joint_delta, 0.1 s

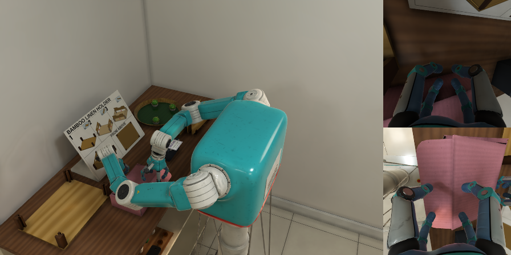R joints 69 11 -67 98 57 -94 137, 373 60 139, 18 11 -98, 72 -69 5, 70, tips 0 -41 123, 42 0 123, 0 42 123, -42 0 123. L joints 59 14 -43 53 -117 74 -7, 573 47 64, 8 -37 -93, 71 -63 31, 26, tips 0 20 123, 20 0 123, 0 -20 123, -20 0 123. Torso joints 537. Base. Camera -299 986 1261, 37 -71 -60, -89 -45 -2

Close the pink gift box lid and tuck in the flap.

R498503466536442506537500t500500500i500500500m500500500r500500500 L500501500501500500501501i499500500m500500500r500500500 B500500500
